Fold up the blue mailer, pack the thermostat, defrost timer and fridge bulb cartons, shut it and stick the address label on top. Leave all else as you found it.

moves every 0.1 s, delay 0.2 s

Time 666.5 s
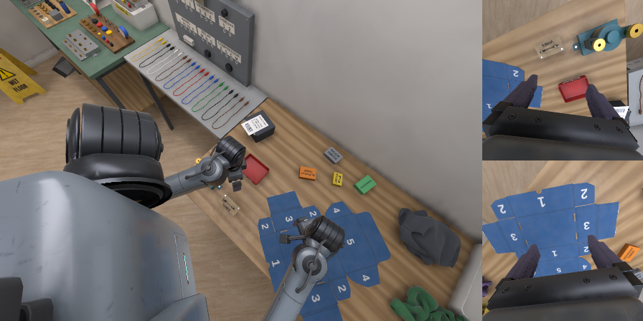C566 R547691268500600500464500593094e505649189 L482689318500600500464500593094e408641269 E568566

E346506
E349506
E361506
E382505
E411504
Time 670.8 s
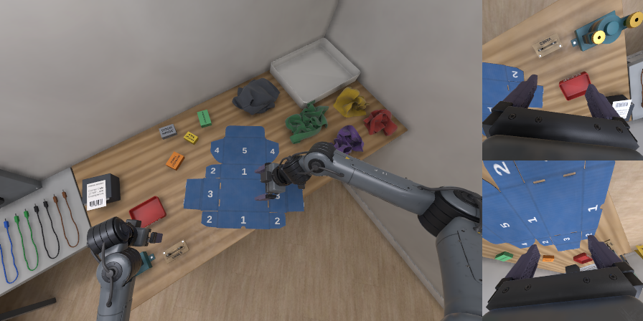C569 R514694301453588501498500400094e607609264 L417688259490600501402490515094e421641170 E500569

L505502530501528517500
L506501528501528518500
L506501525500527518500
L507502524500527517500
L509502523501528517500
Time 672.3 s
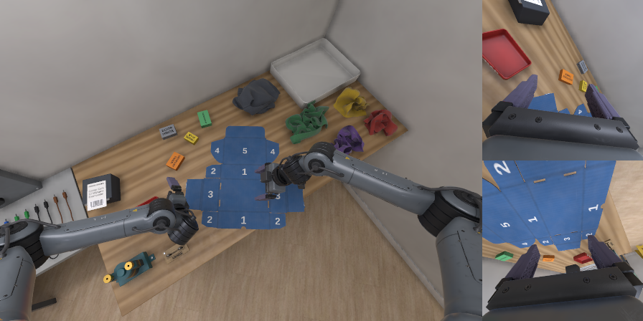C569 R514694301453588501498500400094e607609264 L430690296453559565540448576094e382617248 E500569

L512502518479525501500e498453535
L512501519479525501500e497453527
L513502518478525500500
L514502519478525500500
L515502521479525500500
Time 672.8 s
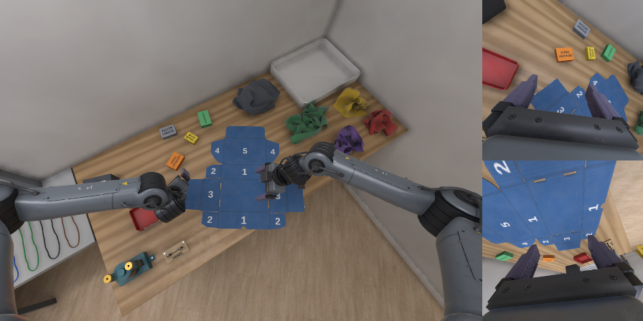C569 R514694301453588501498500400094e607609264 L437692307480581554575477562094e382597265 E500569

L516502522479525500500
L516503523478525501500
L518503525479525501500
L519503526480524500500
L517502523483519500500
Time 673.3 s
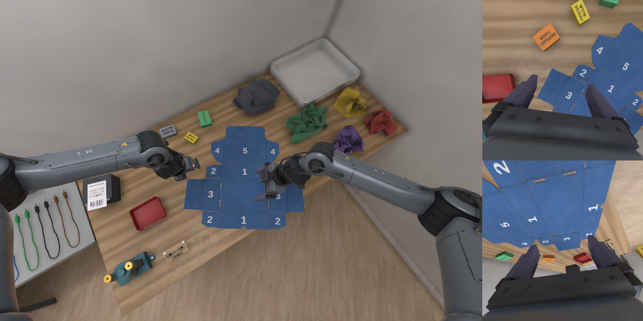C569 R514694301453588501498500400094e607609264 L445693319497597522597497524094e388587274 E500569

L514501519488514500500
L508501510494508500500
L502501503
hold
hold
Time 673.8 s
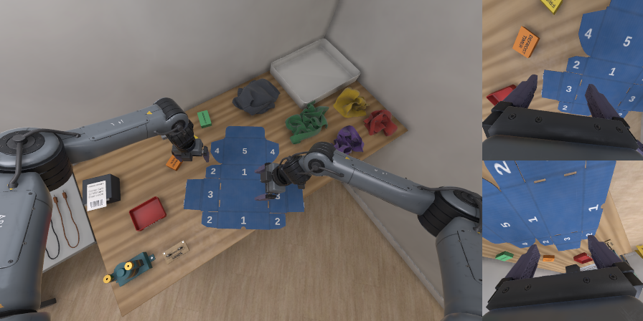C569 R514694301453588501498500400094e607609264 L452694329500600500600500497094e407586285 E500569

hold
R500505500e499505501 L500505499e501502501
R500513500e499513501 L500513500e501511501
R500520499e499519500 L500520500e501519500
R500521500e499520500 L500522499e501521500
R500519500e500519501 L500519500e500518500
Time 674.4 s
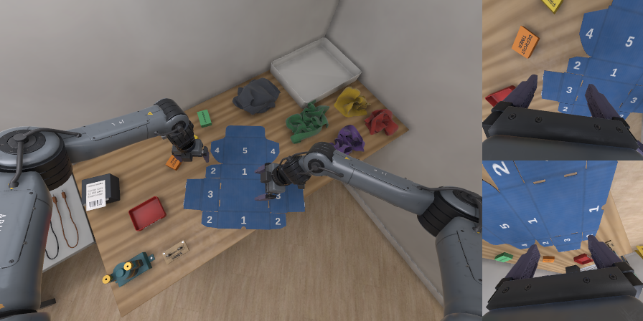C569 R514695301453588501498500400094e607611264 L452694329500600500600500498094e407587285 E500569

R500512500e501515501 L500512500e499514500
L500504500
hold
hold
hold
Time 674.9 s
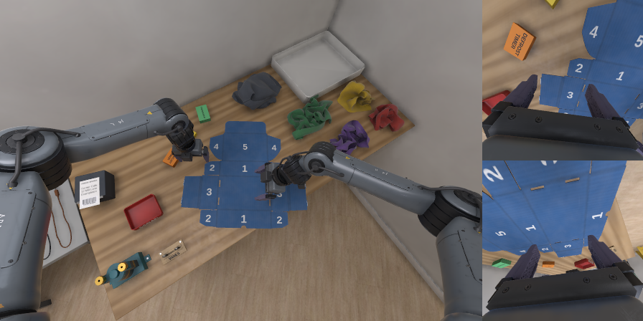C569 R514694301453588501498500400094e607609264 L452694329500600500600500498094e407585285 E500569

hold
R495514500500500500487 L500511500500500500460
R490528499499500500486 L500521500500500500460
R487534498 L500525499499500500460
R488534499 L500524500500500500460
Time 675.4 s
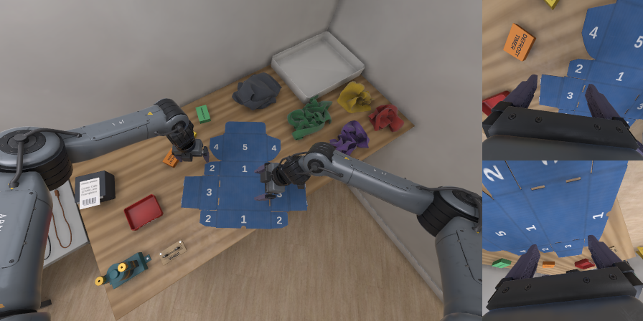C569 R513698301453588501498500400094e604612264 L452697329500600500600500498094e409588285 E500569

R489534499 L501524500500500500460
R489532499 L500524499500500500460
R491526500 L501524500501500500460
R494520500 L500524500500500500461
R497515500 L500522500
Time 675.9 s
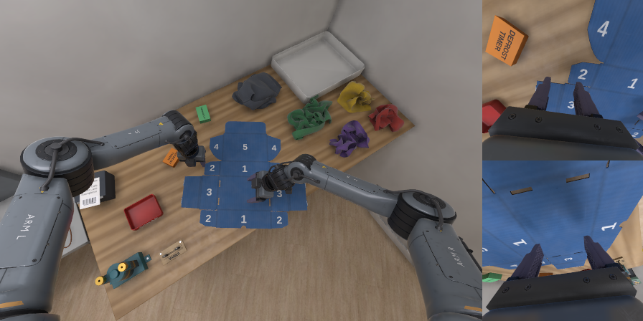C569 R507715301453588500498499400080e595619264 L452709328500600499600500498039e414595284 E500569

R498511500 L500518500
R498508500 L501510500
R498507499 L500503501
R500508499
R500510498
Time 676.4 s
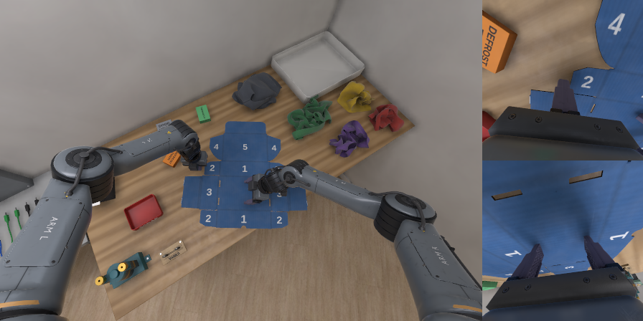C569 R504723301453588501498499400080e590623263 L452720328500600499600500498000e419602283 E500569

R500511497 L499500499
hold
hold
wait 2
L498500498
hold
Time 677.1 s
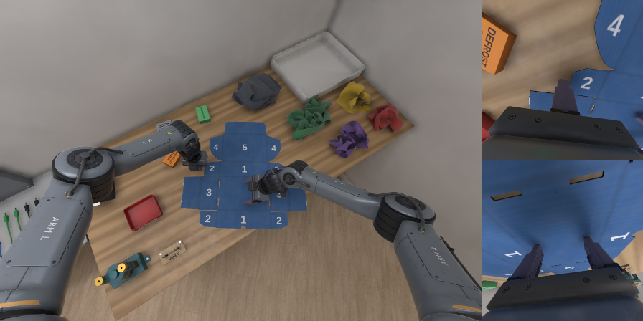C569 R504723301453588501498500400080e590623263 L452720329500600499600500498000e419602283 E500569

hold
hold
L499503499
L498507499
L499510499
L499509500
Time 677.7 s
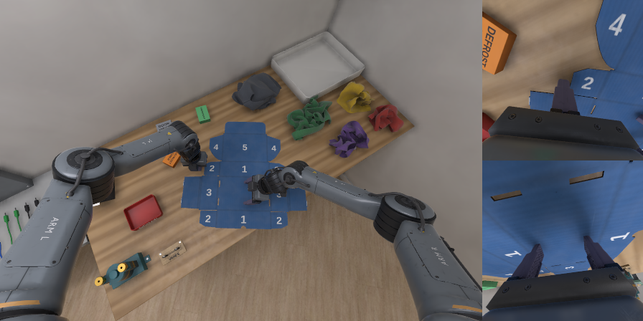C569 R504723301453588501498500400080e590623263 L452722328500600499600500498000e420603283 E500569

L500508499
L501507499
L505504499
L507501499
L507501499
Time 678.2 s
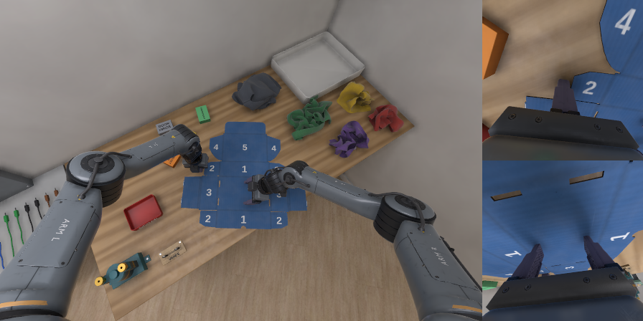C569 R504723301453588501498500400080e590623263 L453725328500600499600500498000e424606282 E500569

L505501498500500499500
L504498498500501493500
L504494498500501486500
L505488498499500481500
L507484498499500480500
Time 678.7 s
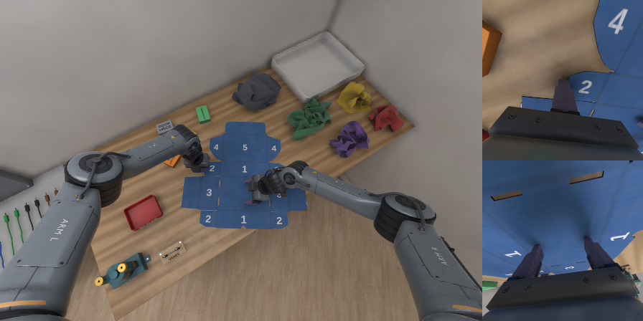C569 R504723301453588501498500400080e590623263 L455725328506600500600494497000e422606282 E500569

L512481498499500482500
L517480498500501485500
L524482498500501491500
L530486497500500498500
L535493497500500503500
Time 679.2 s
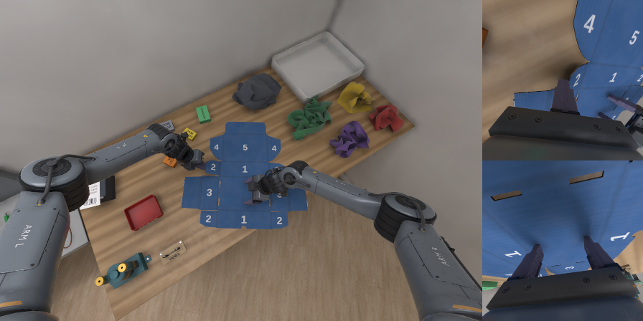C569 R504723301453588501498500400080e590623263 L459715328535594499594465498000e406603278 E500569

L532498498500500506500
L532505499500500506500
L531512498500500506500
L526518498500500507500
L519521498500500507500
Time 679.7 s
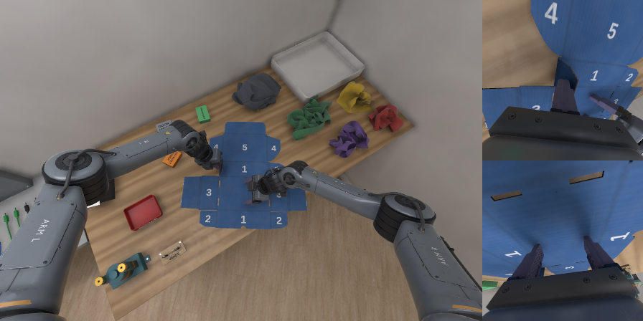C569 R504723301453588501498500400080e590623263 L477714328528596499596472498000e416603282 E500569

L510517498500500506500
L504510499500500505500
L499497499500501505500
L496482499500501505500
L492463500500500507500e486473512
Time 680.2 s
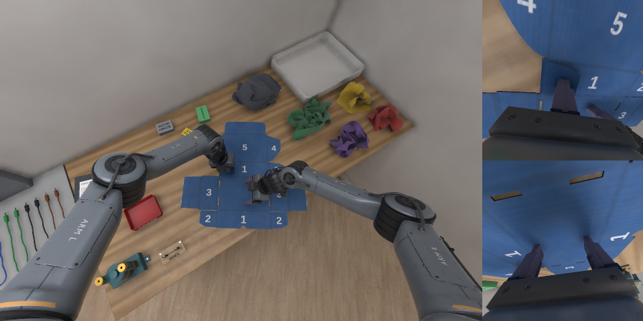C569 R504723301452588501498500400080e590623263 L484721327516599499599484497000e435607282 E500569

L490453498500500508500e482467513
L484467486500500507500e476477507
L478489469500500506500e469490499
L471501452499500505500e462497494
L466504444499500504500
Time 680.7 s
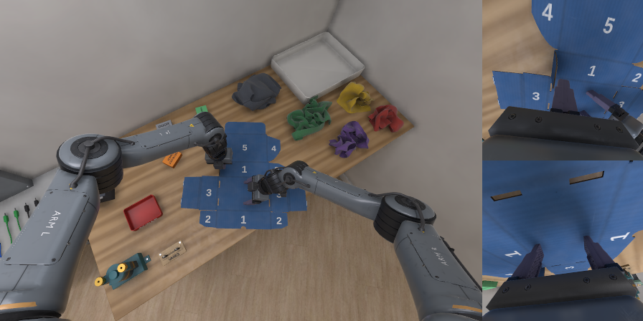C569 R504723301453588501498500400080e590623263 L477705321504600500600496497000e423595286 E500569

L461509441
L459516441500500501500
L459524441
L464529445
L477531457
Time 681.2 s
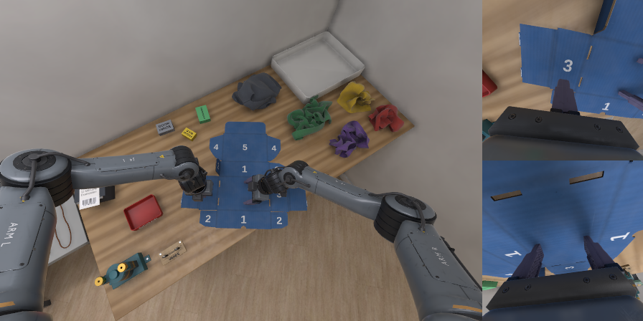C569 R504723301453588501498500400080e590623263 L457711290500600500600500497000e398598276 E500569

L490529472
L498522485e504511496
L500514495e507506501
L504507499
L507503499
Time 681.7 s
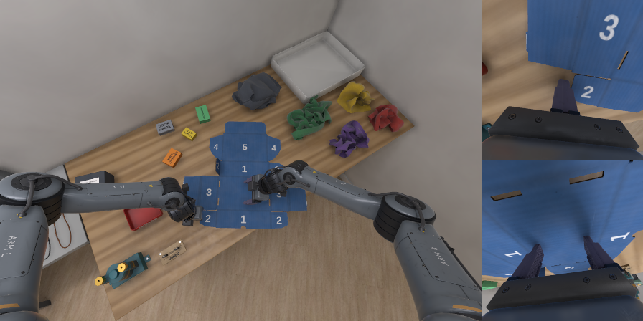C569 R504723301453588501498500400080e590623263 L451725276500600500600500497000e395605271 E500569

L507501499
L505501499500500499500
L504499499499500494500
L503496499499500489500
L504490498499500485500
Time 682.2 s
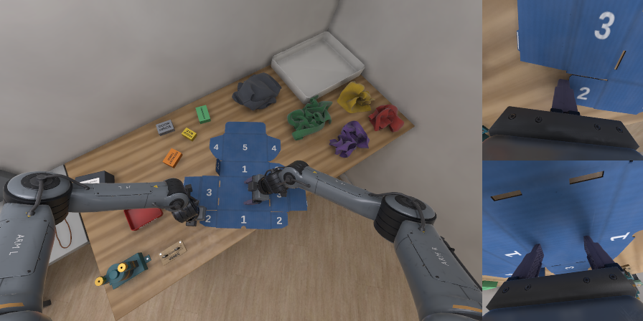C569 R504723301453588501498500400080e590623263 L453725276503600500600497497000e395606271 E500569

L505485498499500482500
L509482498500500481500
L513481499500500483500
L519481498499500489500
L525484498
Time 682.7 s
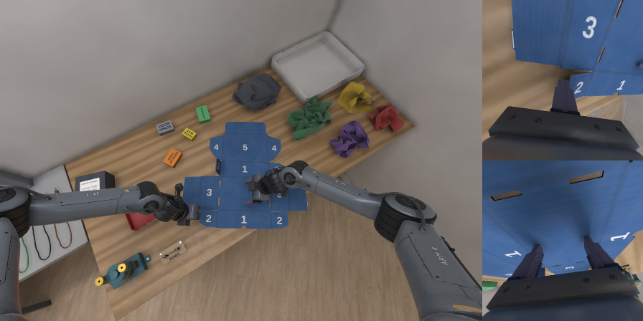C569 R504723301453588501498500400080e590623263 L456717276532595499595468497000e380600261 E500569

L531490498500500500500
L531495498500500504500
L533502498500500506500e533509523
L532508499500500507500
L528516498500500507500
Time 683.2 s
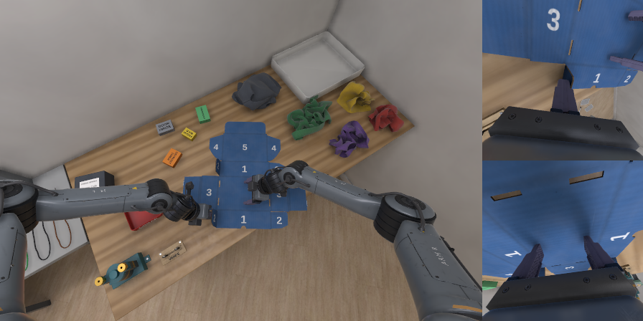C569 R504723301453588501498500400080e590623263 L470712276532595499595468498000e385601266 E500569

L522521498500500507500
L513519498500500506500
L506513499500500506500
L501502499500500505500
L498490499500500505500
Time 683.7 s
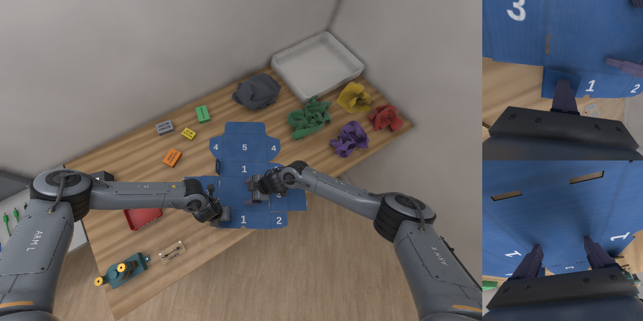C569 R504723301453588501498500400080e590623263 L483722275519598499598481498000e407610274 E500569

L494473500500500506500
L493461500500501507500
L493465500500500506500
L495477499500500504500
L497489499
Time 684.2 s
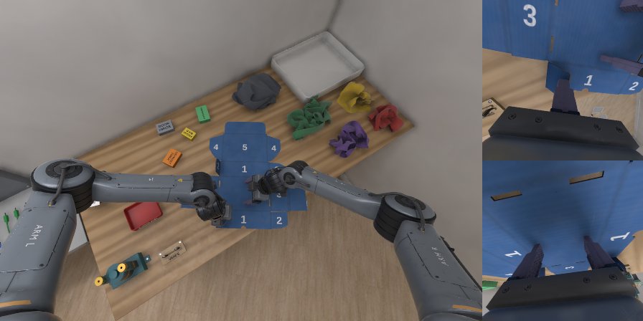C569 R504723301453588501498500400080e590623263 L481708276508600500600492497000e409604279 E500569

hold
L499500499
hold
hold
hold
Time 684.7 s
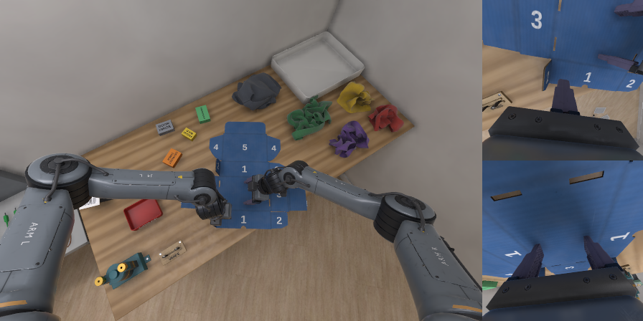C569 R504723301453588501498500400080e590623263 L480705276507600499600493497000e409602279 E500569

R501501499 L499500499500500500527
R504491500500499499476 L499500499500498499540
R512479502503494497500e513484508 L502500503497488497540e493500497
R520473505506489494460 L504501510495476494540
R523477505505488494500 L506502519494469492540
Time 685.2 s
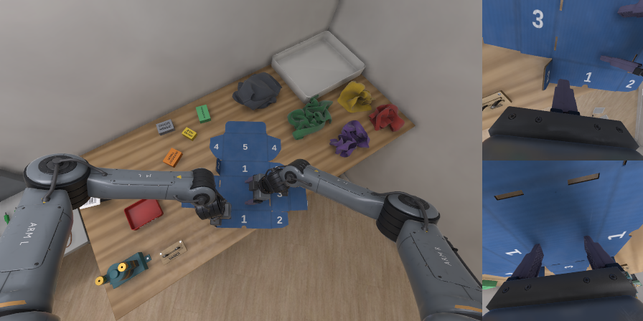C569 R507718301455589501502502400080e593620265 L480704276509600498599491505000e407602279 E500569

R521485503504489496460 L507503524493467492540
R520491503504489496467 L510503528493466492540
R520496504504488495478 L512504529493465491540
R519499506504484495500 L513507525492466491526e498511492
R521501507504480495495 L515510522490467492500
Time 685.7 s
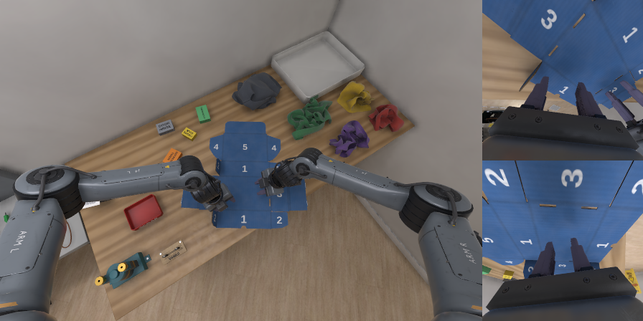C569 R518710303463593500524510404026e600611267 L485706289526596497574482564068e402607274 E500569

R524501510504476494500 L521516521489468492500
R527501511505473493495 L524523518487468491500
R527502513505472492500 L521526514487468491500
R526503515505472492495 L516524509488470492500
R525504517505472493500 L510519504492482496500
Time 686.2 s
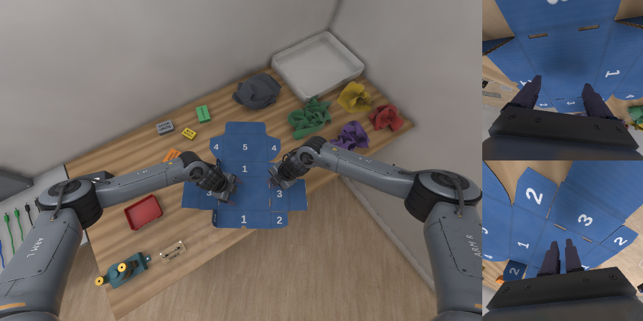C569 R532711309477597494566512426016e598604273 L496716300543590497519494598080e408618269 E500569

R526506518505472493497 L505514501498494499500
R526507520506472492500 L503510501
R525509521506472492495e484491512 L500509499
R525512523505472493500 L501507498
R523512523505474494500 L501509497
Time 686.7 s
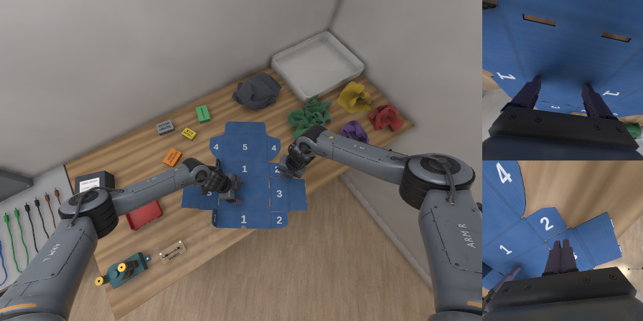C569 R545714318492600496594506467000e593600278 L499723301547588499503500600080e412623266 E500569

R515508513503484495500 L501510497
R506503504
R501501500501499500500 L501510497500500500500
hold
R501500499
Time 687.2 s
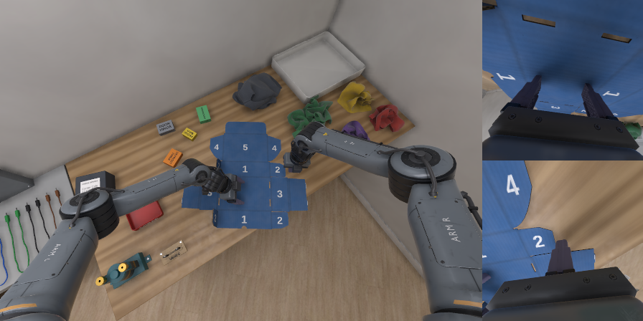C569 R553718326501600500600499497000e586599282 L499723301547588499503500600080e413624266 E500569

hold
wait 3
R502500498
hold
hold
hold
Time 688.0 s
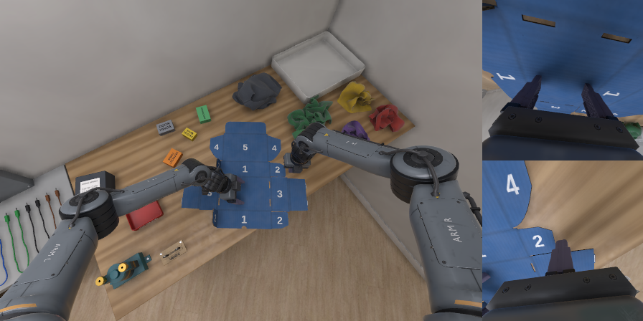C569 R553718325500600501600500497000e587598281 L499723301548588499503500600080e412624266 E500569

R501506499
R501513499
R501515499
R501512499
R500509499
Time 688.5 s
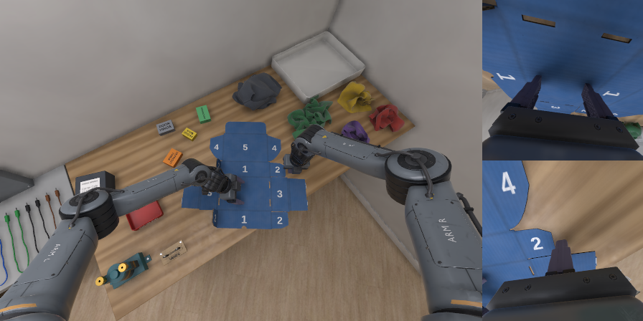C569 R553722325500600500600500497000e585600281 L499723301548588499503500600080e412624266 E500569

R499508499
R496504500
R492502500
R490502500500500500500
R491501499500500502500
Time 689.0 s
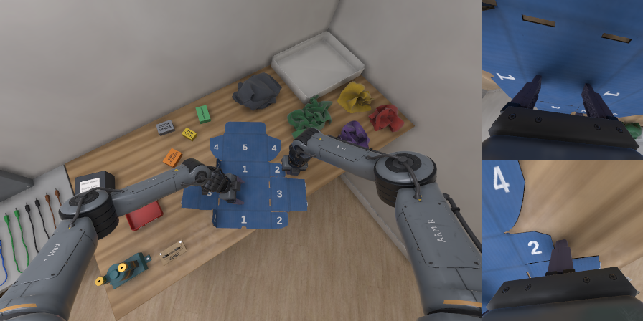C569 R552725325501600500600499497000e581604281 L499723301547588499503500600080e412624266 E500569

R494499499500500508500
R496495499500500514500
R495488499501500518500
R492483499501500520500
R487481499500500519500
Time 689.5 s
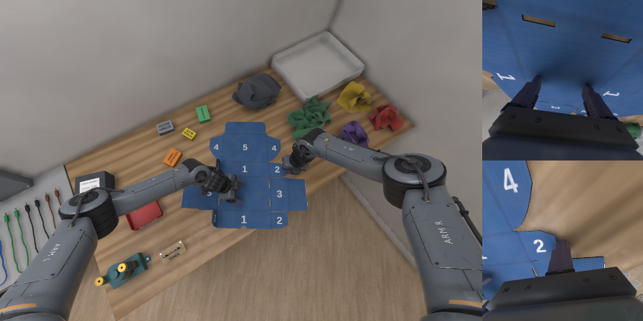C569 R550723326484599501599516497000e589603278 L499723301547588499503500600080e412624266 E500569

R482481499500500515500
R476482499
R470486499
R468492500500500498500
R469497500500500494500
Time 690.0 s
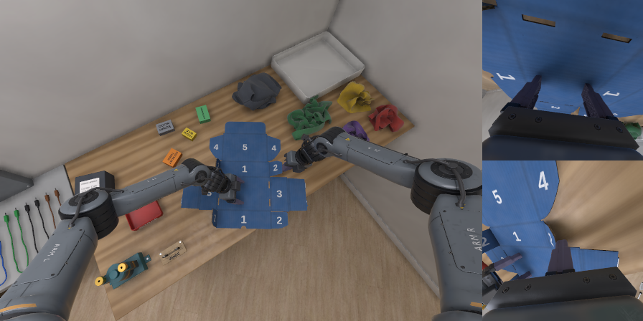C569 R541713326465594501594535497000e597600276 L499723301547588499503500600080e412624266 E500569

R467504500500500493500
R469512500500500493500
R474519500500500493500
R481522499500500493500
R490518499500500494500
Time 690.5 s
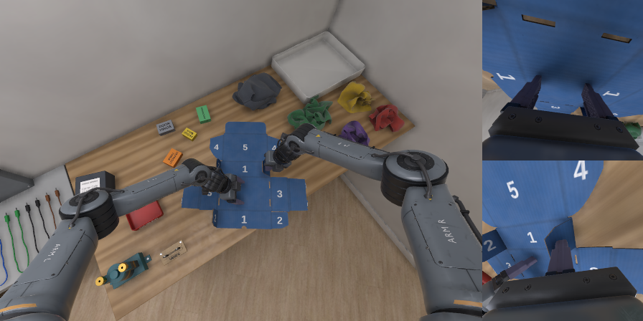C569 R524717326476597501597524497000e579603281 L499723301548588499503500600080e412624266 E500569

R496510499499500495500
R501496500500500495500
R504482500500500495500
R508463500500500494500e513472511
R509452496500500492500
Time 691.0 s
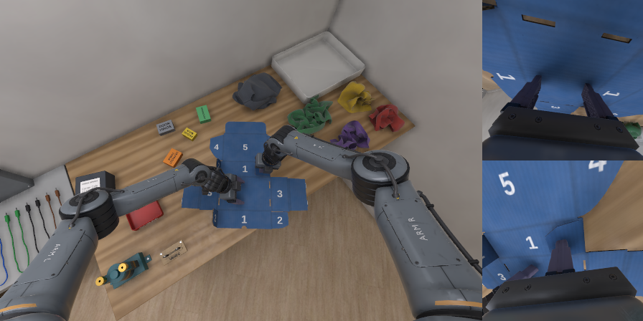C569 R521718326486599501599514497000e571604283 L499723301548588499503500600080e412624266 E500569

R515467484499500493500
R521490468499500494500
R528501451499500495500
R531503442500500496500
R536509439500500497500
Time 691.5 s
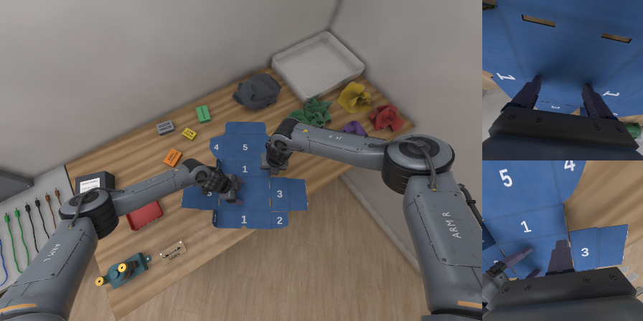C569 R530705314498600501600502497000e585594284 L499723301548588499503500600080e412624266 E500569

R537516439e541505478
R537524440e537508476
R534529443
R522532456
R509531471
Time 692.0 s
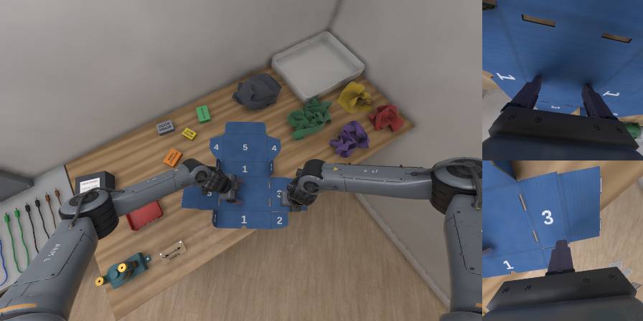C569 R549715281501600501600499497000e606598272 L499723301547588499503500600080e412624266 E500569

R501524486
R499516495
R496508500
R493503499
R494501499
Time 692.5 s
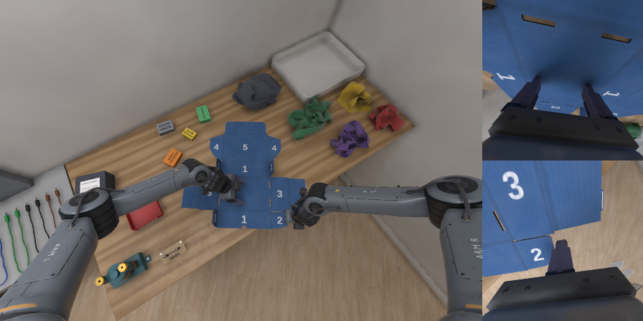C569 R550726273501600501600499497000e605605268 L499723301548588499503500600080e412624266 E500569

R495500499500500501500
R495498499500500506500
R495494499500500511500
R495488499500500516500
R494484500500500519500
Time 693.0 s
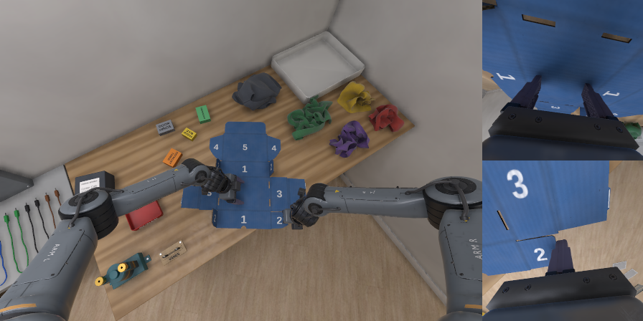C569 R549726273496600501600504497000e606605268 L499723301547588499503500600080e412624266 E500569

R491481500500500519500
R487479500501500516500e519487487
R482480500501500510500
R477483500
R473490500500500499500
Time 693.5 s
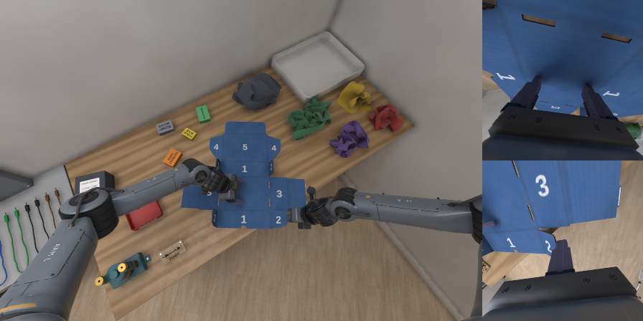C569 R543716274466594501594534497000e620598259 L499723301547588499503500600080e412624266 E500569

R470496500500500496500
R468502500500500494500
R468508500499500493500
R472516500499500493500
R477521500500500493500
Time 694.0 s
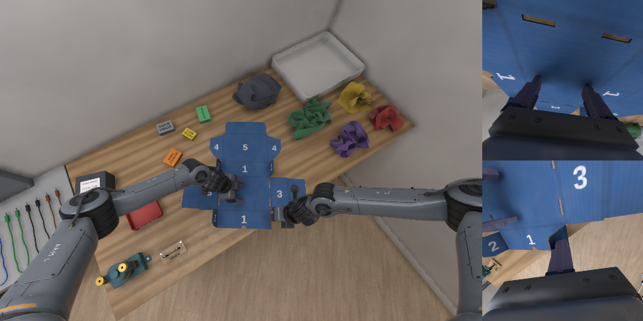C569 R527714274472596501596528497000e607603268 L499723301547588499503500600080e412624266 E500569

R487519500500500494500
R494513499500500495500
R500502499500500495500
R502490499500500495500e492493509
R505472499500500494500
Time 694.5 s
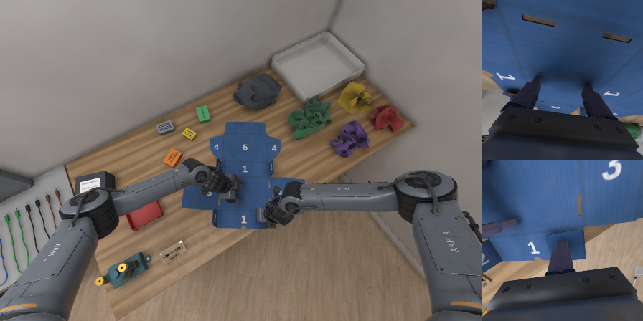C569 R519722274483599501599517497000e593609273 L499723301548588499503500600080e412624266 E500569

R507461499500500493500
R507466500500500494500
R505477500499500496500
R503488499
hold
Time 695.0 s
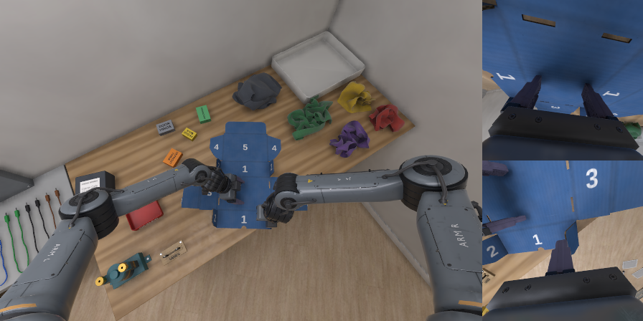C569 R521707274492600501600508497000e592602278 L499723301547588499503500600080e412624266 E500569

hold
hold
hold
hold
R504501499499513500520 L501501497
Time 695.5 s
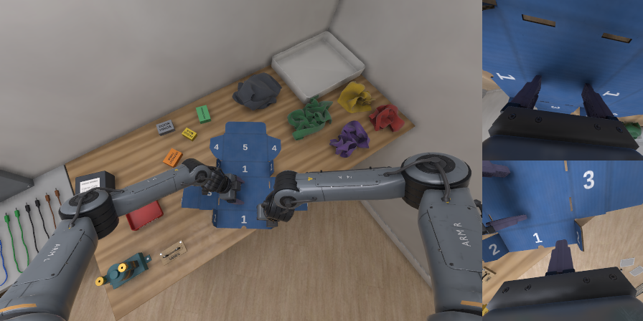C569 R522705274493600500600507497000e592600279 L499723301547588499503500600080e412624266 E500569

R507502500497526501537 L502494497500500501500
R507502500496532501500 L508491498500500505500
R507501502497535501540 L513493501500500509500
R507501501497536501540e512505490 L519496502500501511500
R506502500496535501540e511504491 L519499501500501511500
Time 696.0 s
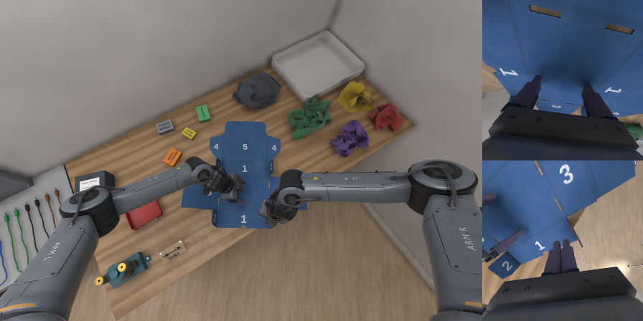C569 R524705275492600499591507459014e596602276 L501720300543590499502500600080e413623267 E500569

R505502501496536502532e512506489 L515502501501500507500
R505502501496536502535 L508505500
R506502500496535501500 L503508498
R506501501497535501516 L501507499
R506501501497533501500 L500507500
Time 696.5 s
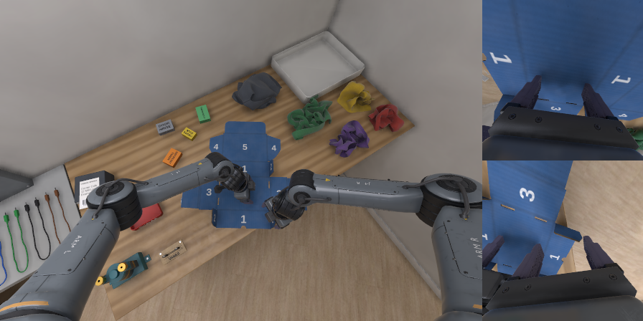C569 R528706275488599498538503408085e604606268 L508722301531595499503500600080e427622271 E500569

R506503501497529501500 L500507499
R504511501498517501500 L500507498
R502519500499506500500e498506497 L500509497
R500523499500501500500e495507499 L499511494
R500522499501500500496 L499513492
